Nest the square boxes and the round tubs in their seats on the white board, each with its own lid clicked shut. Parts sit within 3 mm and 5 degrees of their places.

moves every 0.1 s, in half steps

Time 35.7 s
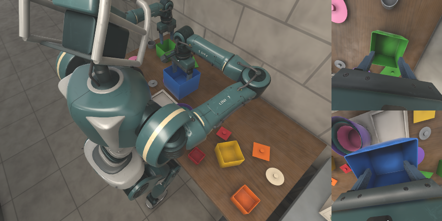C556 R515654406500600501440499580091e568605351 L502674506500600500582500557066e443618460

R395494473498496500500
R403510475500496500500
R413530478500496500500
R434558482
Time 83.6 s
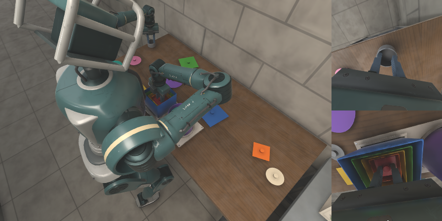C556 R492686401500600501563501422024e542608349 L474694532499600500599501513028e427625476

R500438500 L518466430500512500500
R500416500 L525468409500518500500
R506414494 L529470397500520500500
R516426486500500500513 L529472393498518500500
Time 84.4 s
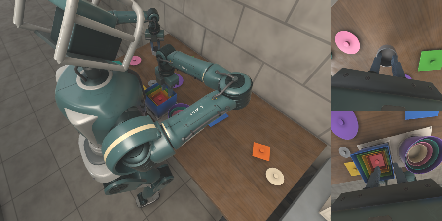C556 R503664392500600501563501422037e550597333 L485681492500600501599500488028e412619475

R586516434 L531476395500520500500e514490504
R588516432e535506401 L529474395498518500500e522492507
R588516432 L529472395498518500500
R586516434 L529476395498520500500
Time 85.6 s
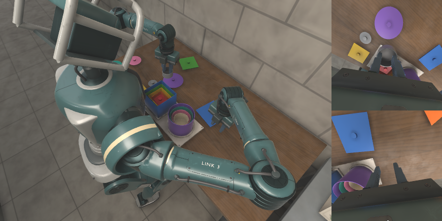C556 R558674349500600501563501422037e556606274 L503664424500600501586500448028e447617474

R586516434e481506449 L529474395498520500500e601488465
R586514436 L529474395498520500500
R586516434 L529476397498518500500
R588516434 L529474395500518500500
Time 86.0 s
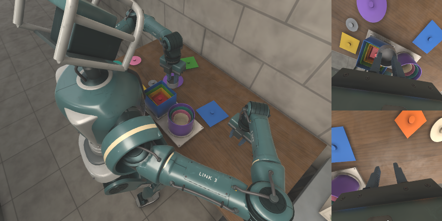C556 R577677334500600501563501422037e552608264 L508659402500600501577500437028e468614465

R586516434 L529476395500520500500
R586516434 L529480395500520500500
R588516434 L529496397498518500500
R588516434e502506502 L527514405498516500500
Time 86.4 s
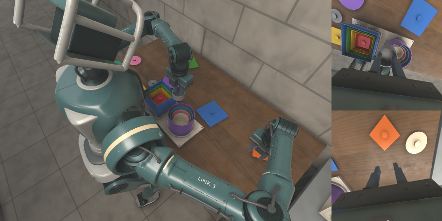C556 R595680320500600501563501422037e551611261 L514655380500600501568501426028e487611448

R586518434e506504510 L520542425498514500500
R584522436 L515564446500510498500
R571524448 L509578472500506498500
R553524461 L504576490
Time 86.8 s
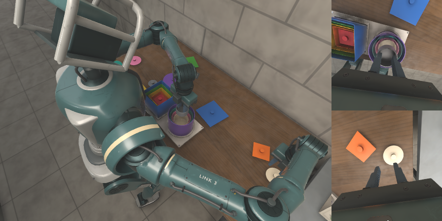C556 R612685307500600501563501422037e552613264 L518667367500600501562501421028e494617438

R529524477 L500560498
R510522492 L500536500
R502516500 L500520502
R500510502 L500512502
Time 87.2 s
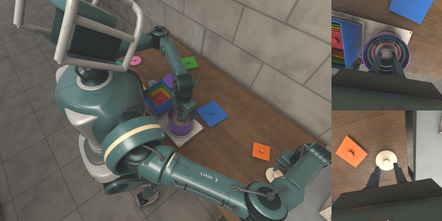C556 R616689304500600501563500422037e553615266 L518676367501600501562500421028e493622438

hold
hold
hold
L498512498
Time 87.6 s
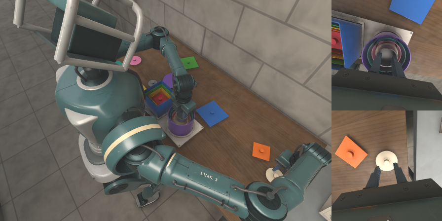C556 R616690304501600501563500422037e553615266 L518677367501600500562500421028e493622438

L496526498
L496542498
L498552500
L500546500
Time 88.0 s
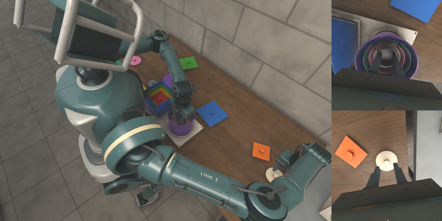C556 R616690304501600501563500422037e553615266 L517686367501600501562500421028e493626438

L500532500
L500520500
L500512500
hold
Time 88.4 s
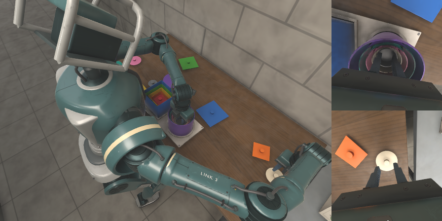C556 R616690304501600501563500422037e553615266 L517690367501600501562500421028e493629438

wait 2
L500502500
L500504500
L500506500
L500504500500500500490
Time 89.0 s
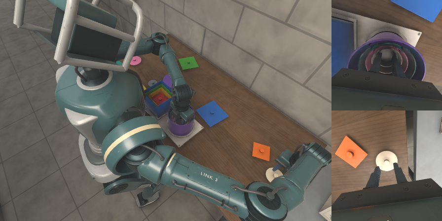C556 R616690304501600501563500422037e553615266 L517691367501600500562500421028e492629438

L500502500500500500490
L500500500500500500493
L500498500
L500494500
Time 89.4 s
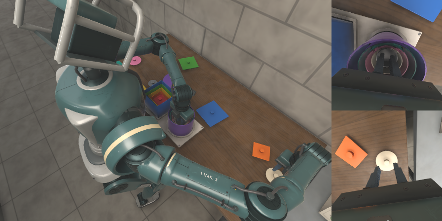C556 R616690304500600501563500422037e553615266 L517691367501600500562500421016e492629438

L500484500
L500470500
L500444500
L500420500
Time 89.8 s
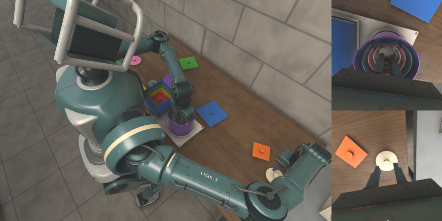C556 R616690304500600501563500422037e553615266 L517684367501600500562500421016e493626438

L498410500
L496418506
L487440522
L479464539500500502521
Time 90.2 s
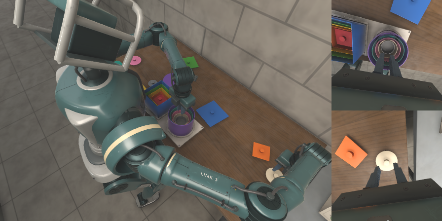C556 R616690304500600501563500422037e553615266 L516667369501600500562500421016e493617440

R500500500 L466486565
L458500585
L451506595500500500500
L449506597
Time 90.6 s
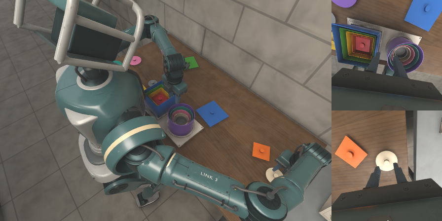C556 R616690304500600501563500422037e553615266 L508666385501600500562500421037e480617455

L449506597
L449506597
L449506597
L449506597
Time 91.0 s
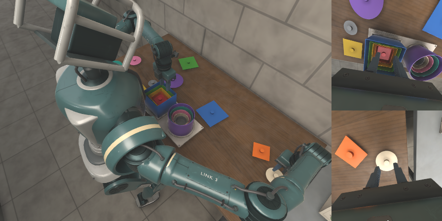C556 R616690304500600501563500422037e553615266 L497667406501600500562500421037e458618470

L449506597e371496540
L449508595e369494528
L451518595e374498515
L453530591e380502505
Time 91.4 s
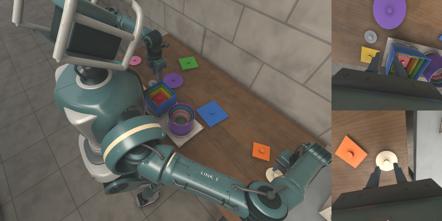C556 R616690304500600501563500422037e554615266 L487669426501600500562500421037e430618476

L458548581
L466564565500500500500
L479572543
L489570522
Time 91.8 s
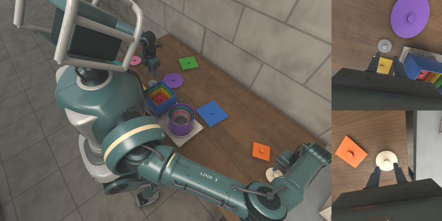C556 R616690304501600501563500422037e553615266 L480682440501600499562499421037e413620475

L496554508
L498534502
L500518500
L500508500
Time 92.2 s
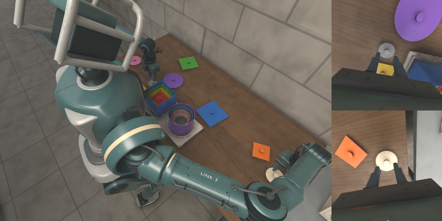C556 R616690304501600501563500422037e553615266 L479690441501600500562499421037e413622475

L502502500
hold
L500500500
L500500500
L500502500
L500510500
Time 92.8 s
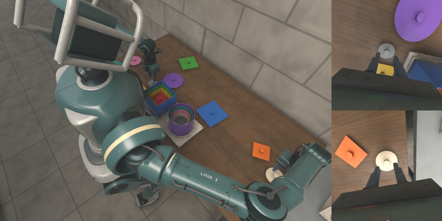C556 R616690304500600501563500422037e553615266 L479691441501600500562499421037e413622475

L500520500
L500530500
L500536500
L500530500
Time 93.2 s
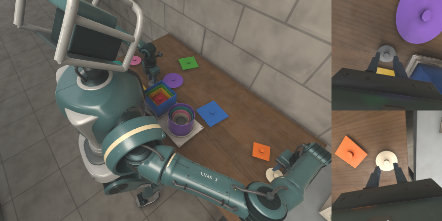C556 R616690304501600501563500422037e553615266 L479697441501600500562499421037e414624475

L500518500500500500475
L500510500
L500506500
hold
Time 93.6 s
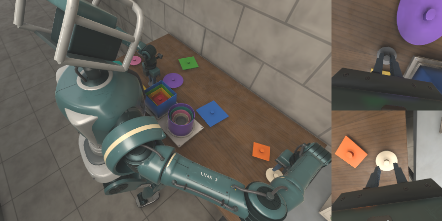C556 R616690304501600501563500422037e553615266 L479699441501600500562499421018e414625475

hold
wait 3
L500488500
L500470500
L500442500
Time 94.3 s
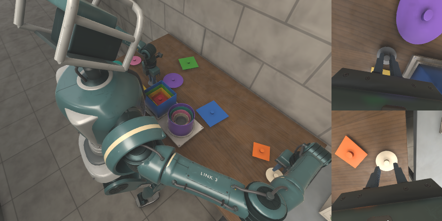C556 R616690304500600501563500422037e553615266 L479696441501600500562499421017e414624475

L502418498
L506402488
L511400476e522474505
L521412457e548478509
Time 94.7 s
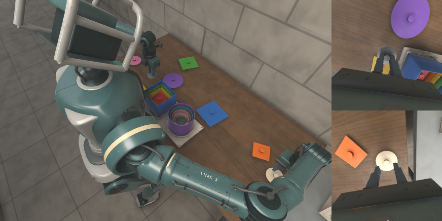C556 R616690304501600501563500422037e553615266 L480677439501600500562499421017e414619475

L534430437e580480510
L544450419
L549466409
L551480405
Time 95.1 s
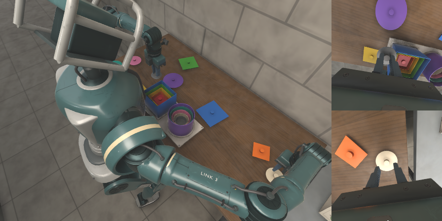C556 R616690304501600501563500422037e553615266 L489666423500600500561500421017e436616476

L551488403
L551490401
L551490403
L551490403e612486443
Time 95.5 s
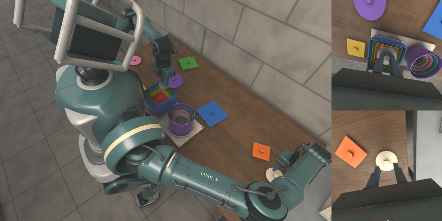C556 R616690304501600501563500422037e553615266 L499663402500600500562500421017e463616468

L551490403
L551490403
L551490403
L549498407
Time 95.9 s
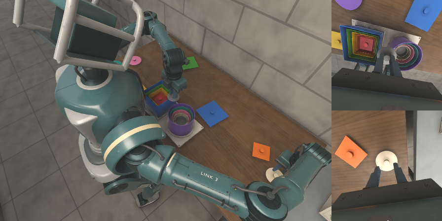C556 R616690304501600501563500422037e553615266 L510661382500600500562500421017e484613452

L544510415
L534530435
L521548459
L510564482
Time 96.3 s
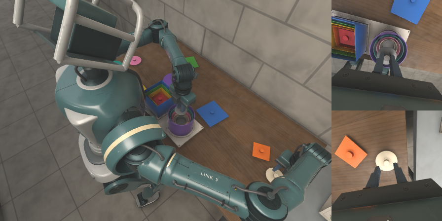C556 R616690304501600501563500422037e554615266 L517667367500600500562500421017e493615439

L504568496
L500554500
L500534500
L500518500
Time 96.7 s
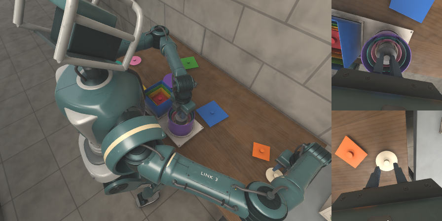C556 R616690304501600501563500422037e553615266 L517678367500600500562500421017e493621438

L500510502
hold
L500500500
hold
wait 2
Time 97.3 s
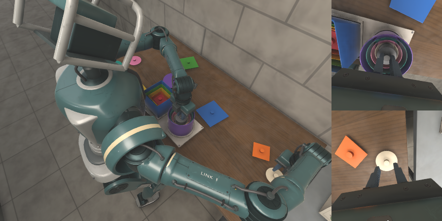C556 R616690304500600501563500422037e553615266 L517679367500600500562500421017e493622438

R500510500 L500510500
R500522500 L500520500
R500532502 L500522500
R500534502 L500518500
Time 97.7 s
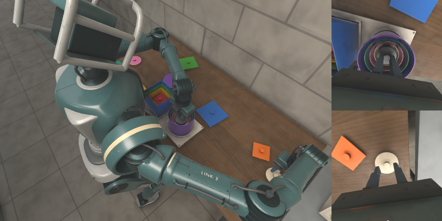C556 R616695304500600501563500422037e554617267 L517683367500600500562500421017e493624438

R500528500 L498514500
R500520498500500500475 L498508500
R500510500
R500506500
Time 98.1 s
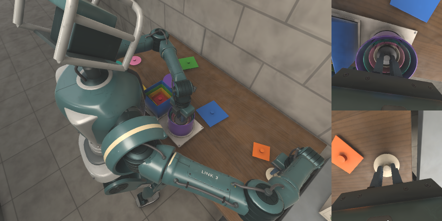C556 R616698304500600501563500422019e554618268 L517684367500600500562500421017e493625438

hold
hold
R500502500 L502502500
R500502500500500500495 L502506500
L500508500
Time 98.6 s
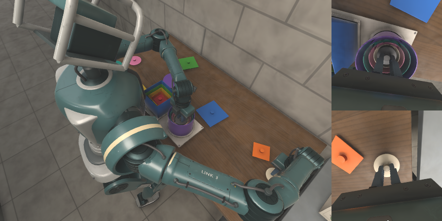C556 R616699304500600501563500422017e554619268 L517685367500600500562500421017e493625438

L500508500
L500506500
L500504500500500500510
L500504500500500500507
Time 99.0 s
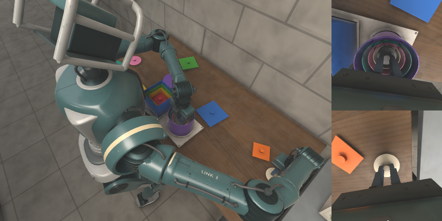C556 R616699304500600501563500422017e554619268 L517686367500600500562499421019e493626438

L500504500
L500504500
L500506500
L500512500
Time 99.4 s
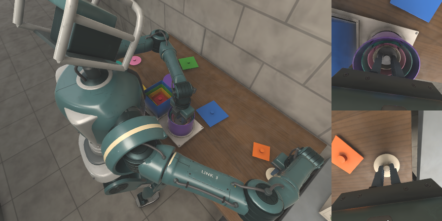C556 R616699304500600501563500422017e554619268 L517687367500600500562499421024e493626438

L500518502
L498522502
L498528504
L498528504
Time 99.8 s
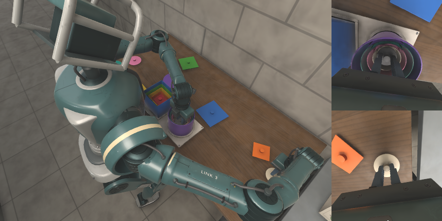C556 R616699304500600501563500422017e554619268 L517688367501600499561499421024e493627438

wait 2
R502490500 L500512502
R500476502 L500496500
R484466514 L500482500
R461460525 L500466500
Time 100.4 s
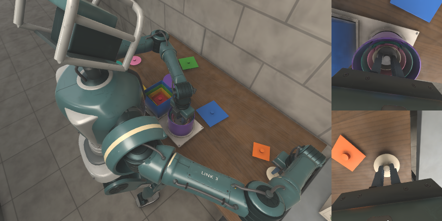C556 R615695305500600501563500422017e554617266 L517686367500600500562500421024e493626438

R435462540 L500438500
R419464552 L500416500
R410466558 L494406510500498500500
R408468557e490480486 L485410524500496500513
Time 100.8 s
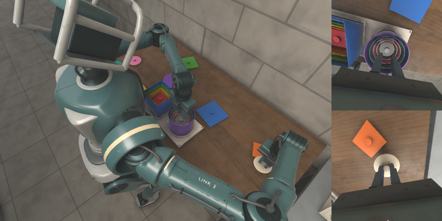C556 R599687315501600501563500422017e550613260 L517671368501600500562499422024e493617439

R406468559 L475428543500492500500
R406468559 L464452563500488502500
R408470559 L456478581500486502500
R408470559 L449498593500484500500
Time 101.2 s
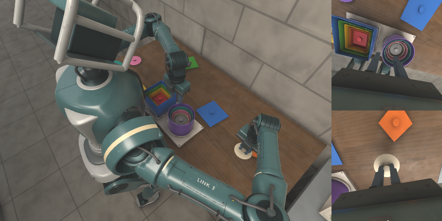C556 R579680328501600501563500422017e550610260 L510659380500600499568499427037e484612451

R408468557 L445514597500482500500
R410468558e515478534 L445520595500482500500
R410468558 L447522595502484502500
R408470559 L447524595502484502500
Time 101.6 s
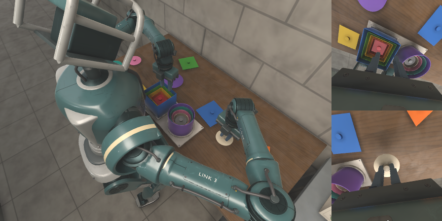C556 R560673340501600501563500422017e553606266 L499663401501600499577499436037e463615467

R408470559 L447524595500484502500
R410468558 L447522595500484500500
R408468557 L445522595502482500500
R408470557e514468584 L445522595502482500500
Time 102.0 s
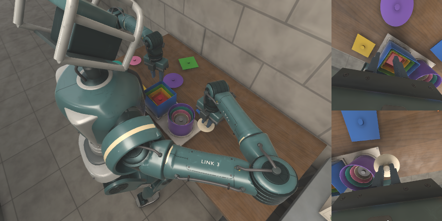C556 R541666353501600501563500422017e557601280 L487668421501600500584499446037e436618476

R408472559e509464592 L445524595500484502500
R412474558 L447524597500484500500
R425494548 L447522597502482500500
R443516536 L447522595502482500500
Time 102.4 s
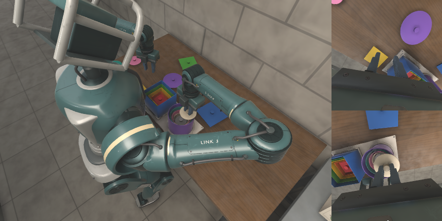C556 R522662365500600501563500422017e558595299 L476673441501600500590499457037e408617474

R465542523 L445522595500482502500
R484556512 L445522595500484502500
R496550504 L447522595502484500500
R500536500 L447522595502484500500
